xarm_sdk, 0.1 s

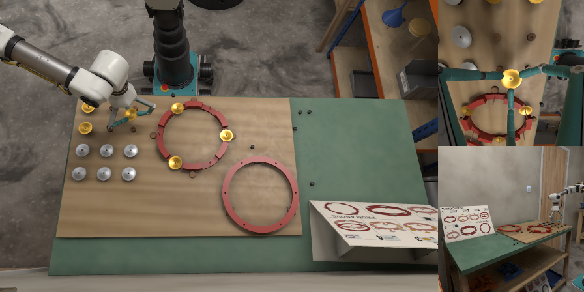R 460 -92 54, -1 -1 -100, -87 49 0, 36, tips 0 -23 166, 22 12 167, -22 12 167. Base. Camera 898 151 1020, -33 5 -94, 0 100 6
arm.set_servo_cartesian([459.6, -91.9, 54.4, -180.0, -0.7, -119.5])
arm.set_gripper_position(174)
arm.move_thumb(0.0, -23.2, 165.9)
arm.move_index(22.0, 11.7, 167.0)
arm.move_middle(-21.7, 12.0, 166.7)
base.move(0.0, 0.0, 0.0)

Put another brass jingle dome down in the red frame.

arm.set_servo_cartesian([494.8, -27.3, 52.3, -179.9, -0.3, -119.5])
arm.set_gripper_position(101)
arm.move_thumb(0.0, -21.6, 165.8)
arm.move_index(18.0, 10.4, 164.7)
arm.move_middle(-17.5, 10.2, 165.3)
base.move(0.0, -0.1, 0.0)
